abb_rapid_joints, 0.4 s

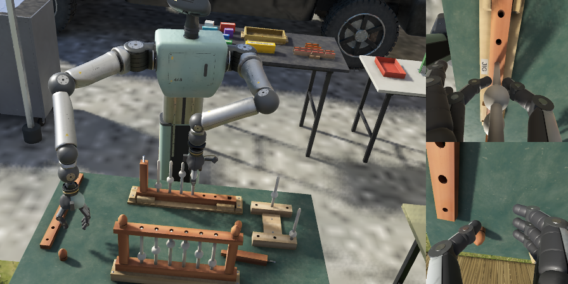R joints 84 59 -120 76 -45 3 11, 560 -480 865, 17 3 -99, -16 99 1, 49, tips 0 -34 145, 23 33 147, 0 33 147, -23 33 147. L joints 90 9 -116 112 -65 -10 1, 369 11 919, -1 0 -100, 98 -18 -1, 15, tips 0 17 144, 23 -81 144, 0 -16 147, -23 -79 144. Torso joints 852. Base. Camera 1878 -232 2199, -80 16 -57, 14 99 9
T_ROB_R: MoveAbsJ [83.9,58.8,-119.8,75.8,-45.3,3.4,11.0], vmax, fine, tool0;
T_ROB_R: g_MoveTo 49.0;
T_ROB_R: Set_thumb [0.0,-34.1,144.7];
T_ROB_R: Set_index [23.0,32.5,146.5];
T_ROB_R: Set_middle [0.0,32.6,146.7];
T_ROB_R: Set_ring [-23.0,32.9,146.7];
T_ROB_L: MoveAbsJ [89.7,9.0,-116.4,111.9,-65.3,-9.5,0.6], vmax, fine, tool0;
T_ROB_L: g_MoveTo 15.3;
T_ROB_L: Set_thumb [0.0,17.1,144.4];
T_ROB_L: Set_index [23.0,-80.6,144.4];
T_ROB_L: Set_middle [0.0,-15.9,146.9];
T_ROB_L: Set_ring [-23.0,-79.4,144.4];
Set_torso [851.8];
Set_base [0.0,0.0,0.0];

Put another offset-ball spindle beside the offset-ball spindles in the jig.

T_ROB_R: MoveAbsJ [83.8,58.9,-119.8,76.0,-45.1,3.3,11.0], vmax, fine, tool0;
T_ROB_R: g_MoveTo 49.2;
T_ROB_R: Set_thumb [0.0,-34.5,144.8];
T_ROB_R: Set_index [23.0,32.8,146.6];
T_ROB_R: Set_middle [0.0,32.9,146.8];
T_ROB_R: Set_ring [-23.0,32.7,146.8];
T_ROB_L: MoveAbsJ [91.9,9.2,-115.7,113.8,-66.0,-7.8,2.2], vmax, fine, tool0;
T_ROB_L: g_MoveTo 42.1;
T_ROB_L: Set_thumb [0.0,30.3,144.4];
T_ROB_L: Set_index [23.0,-101.0,130.3];
T_ROB_L: Set_middle [0.0,-29.0,146.4];
T_ROB_L: Set_ring [-23.0,-101.5,130.2];
Set_torso [852.9];
Set_base [-0.1,0.1,0.0];
